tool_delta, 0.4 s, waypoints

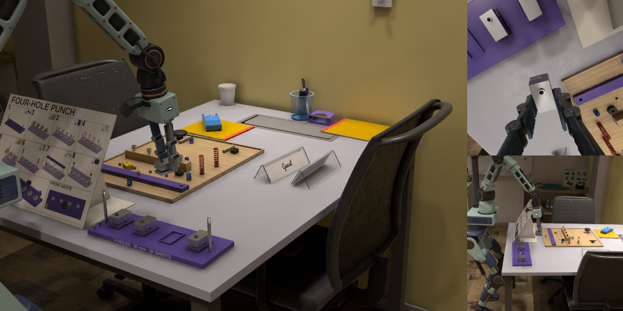R -181 610 1664, 12 99 13, -70 -1 71, 30. Base. Camera 762, -1 34 94, 100 2 0

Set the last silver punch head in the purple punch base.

R585387495497500479490 B500500500
